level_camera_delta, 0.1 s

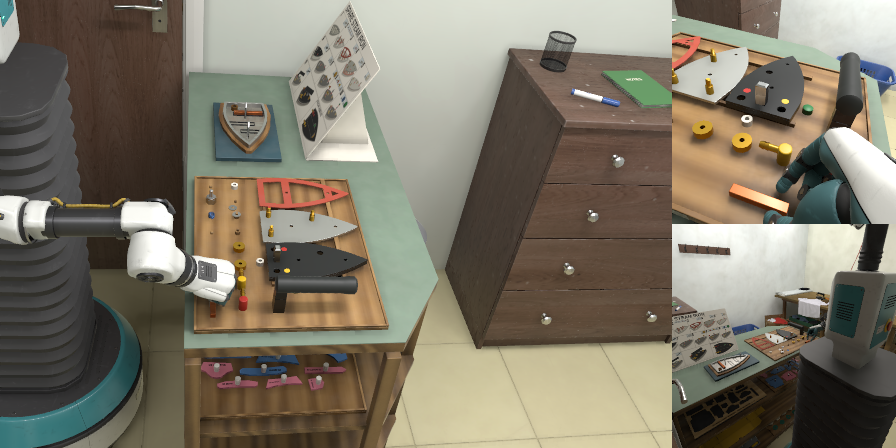R -113 952 991, -7 88 47, 99 0 15, 8, tips 15 30 124, 16 64 125, 6 43 75, -10 40 66, -21 39 60. Base. Camera 979, 8 61 79, 99 -13 0

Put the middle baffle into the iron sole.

R500505500500500500499t500500500i500500500m500500500r500500500l500500500 B500500500
